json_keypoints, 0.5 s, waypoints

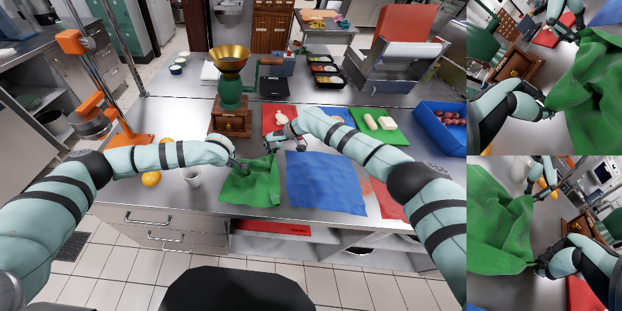R 588 -89 893, 0 0 -100, 32 95 0, 0, tips 13 30 105, 19 41 105, 4 42 107. L 515 65 894, 0 0 -100, -100 9 0, 0, tips 13 -34 105, 21 -41 105, 2 -38 106. Base. Head 6 46. Camera 112 8 1423, 64 7 -77, 10 -100 -1
{"right": {"points": [587.3, -88.1, 1013.1, 584.5, -98.1, 893.1, 590.8, -79.2, 893.0], "thumb": [13.4, 30.2, 105.4], "index": [19.3, 40.7, 105.1], "middle": [4.2, 42.1, 106.5]}, "left": {"points": [515.1, 65.0, 1014.1, 504.8, 65.7, 894.2, 524.7, 63.9, 894.1], "thumb": [12.9, -33.9, 105.1], "index": [21.4, -41.0, 105.2], "middle": [2.5, -37.8, 105.5]}, "base": [0.0, 0.0, 0.000], "head": [0.098, 0.799]}

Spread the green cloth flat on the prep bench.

{"right": {"points": [584.8, -96.1, 1079.1, 580.1, -104.6, 959.1, 590.4, -87.4, 959.1], "thumb": [14.3, 50.6, 97.3], "index": [16.0, 29.6, 100.2], "middle": [4.2, 33.0, 102.5]}, "left": {"points": [527.5, 80.0, 1080.8, 517.9, 80.4, 960.8, 537.8, 78.5, 960.8], "thumb": [14.9, -54.1, 97.3], "index": [16.7, -31.5, 100.8], "middle": [4.0, -32.1, 102.3]}, "base": [0.0, -0.1, 0.000], "head": [0.100, 0.799]}
